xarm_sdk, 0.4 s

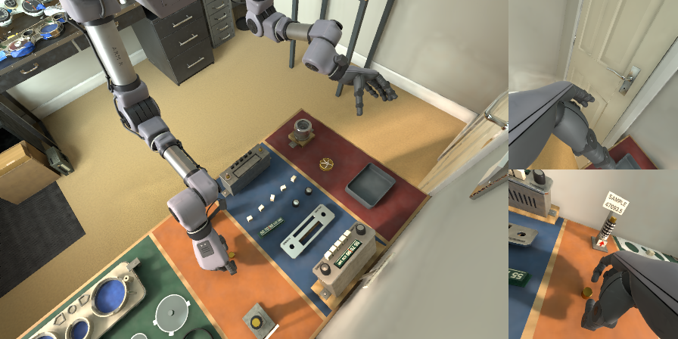R 483 -345 11, 8 16 -98, 91 -41 1, 18, tips 16 23 108, 23 69 109, 5 43 74, -11 40 66, -27 37 59. L 495 254 191, 79 -21 -58, -26 -97 -1, 96, tips 15 12 123, 26 -105 124, 5 -106 125, -16 -106 122, -40 -102 103. Base. Camera 681 -345 778, -41 28 -87, 67 73 -8
right.set_servo_cartesian([483.4, -344.5, 11.5, 179.7, -10.4, 66.0])
right.set_gripper_position(157)
right.move_thumb(15.5, 23.3, 108.4)
right.move_index(22.9, 69.0, 109.5)
right.move_middle(5.0, 43.1, 74.4)
right.move_ring(-11.3, 39.9, 65.6)
right.move_little(-27.0, 37.4, 59.3)
left.set_servo_cartesian([495.4, 254.5, 190.6, -179.0, -54.8, -15.9])
left.set_gripper_position(850)
left.move_thumb(15.0, 12.0, 123.1)
left.move_index(25.9, -105.4, 124.4)
left.move_middle(5.0, -106.2, 125.3)
left.move_ring(-16.1, -106.4, 121.7)
left.move_little(-39.7, -102.0, 103.2)
base.move(0.0, 0.0, 0.0)

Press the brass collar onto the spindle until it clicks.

right.set_servo_cartesian([486.0, -338.8, 1.9, 180.1, -10.2, 65.9])
right.set_gripper_position(90)
right.move_thumb(15.6, 30.7, 106.5)
right.move_index(21.8, 59.0, 106.5)
right.move_middle(5.0, 43.1, 72.4)
right.move_ring(-11.3, 39.9, 63.6)
right.move_little(-27.0, 37.4, 57.3)
left.set_servo_cartesian([495.4, 254.2, 190.6, -179.0, -54.8, -15.9])
